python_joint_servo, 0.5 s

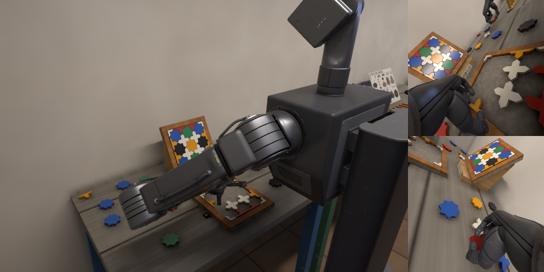R joints 67 65 -97 79 118 -34 -55, 518 -360 52, -1 -2 -100, 67 74 -2, 6, tips 15 25 90, 15 50 92, 6 37 54, -8 33 50, -17 33 45. L joints 44 48 -90 130 9 -63 63, 364 74 53, 5 -1 -100, -86 51 -4, 22, tips 14 -15 91, 13 -64 91, 5 -37 62, -8 -34 55, -18 -32 49. Torso joints 802. Base. Camera -278 620 695, 73 -55 -41, -60 -80 0
right.servo_j([1.162, 1.138, -1.689, 1.382, 2.060, -0.588, -0.966])
right.gripper.move(0.006)
right.move_thumb(0.015, 0.025, 0.090)
right.move_index(0.015, 0.050, 0.092)
right.move_middle(0.006, 0.037, 0.054)
right.move_ring(-0.008, 0.033, 0.050)
right.move_little(-0.017, 0.033, 0.045)
left.servo_j([0.761, 0.843, -1.566, 2.262, 0.151, -1.104, 1.105])
left.gripper.move(0.022)
left.move_thumb(0.014, -0.015, 0.091)
left.move_index(0.013, -0.064, 0.091)
left.move_middle(0.005, -0.037, 0.062)
left.move_ring(-0.008, -0.034, 0.055)
left.move_little(-0.018, -0.032, 0.049)
torso.move(0.802)
base.move(0.000, 0.000, 0.000)

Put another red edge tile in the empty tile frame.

right.servo_j([1.328, 1.072, -1.913, 1.773, 1.603, -0.542, -0.490])
right.gripper.move(0.000)
right.move_thumb(0.015, 0.032, 0.088)
right.move_index(0.016, 0.043, 0.089)
right.move_middle(0.006, 0.038, 0.053)
right.move_ring(-0.009, 0.034, 0.048)
right.move_little(-0.017, 0.034, 0.044)
left.servo_j([0.654, 0.949, -1.379, 2.155, 0.000, -1.266, 1.536])
left.move_thumb(0.013, -0.015, 0.091)
left.move_little(-0.018, -0.033, 0.050)
